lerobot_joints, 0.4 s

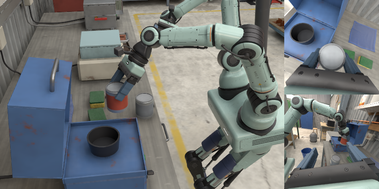R joints 6 -12 -9 123 69 81 35, 268 -112 279, 25 97 -7, 91 -21 36, 94. L joints -4 14 19 85 124 -55 52, 499 179 213, 59 16 -79, 26 -97 0, 73. Torso joints 265. Camera 519 1076 767, -10 -84 -54, -99 13 0
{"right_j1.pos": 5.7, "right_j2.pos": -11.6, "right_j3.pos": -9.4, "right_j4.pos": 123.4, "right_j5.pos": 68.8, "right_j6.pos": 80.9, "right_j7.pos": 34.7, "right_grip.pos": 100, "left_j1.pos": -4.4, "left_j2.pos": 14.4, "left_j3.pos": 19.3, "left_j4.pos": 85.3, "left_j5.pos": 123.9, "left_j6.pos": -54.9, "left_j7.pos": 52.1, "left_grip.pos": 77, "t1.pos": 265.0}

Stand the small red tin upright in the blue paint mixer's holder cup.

{"right_j1.pos": 5.8, "right_j2.pos": -11.6, "right_j3.pos": -9.4, "right_j4.pos": 123.4, "right_j5.pos": 68.8, "right_j6.pos": 80.9, "right_j7.pos": 34.6, "right_grip.pos": 100, "left_j1.pos": 5.2, "left_j2.pos": 16.3, "left_j3.pos": 19.1, "left_j4.pos": 69.6, "left_j5.pos": 134.8, "left_j6.pos": -56.4, "left_j7.pos": 30.9, "left_grip.pos": 67, "t1.pos": 265.1}
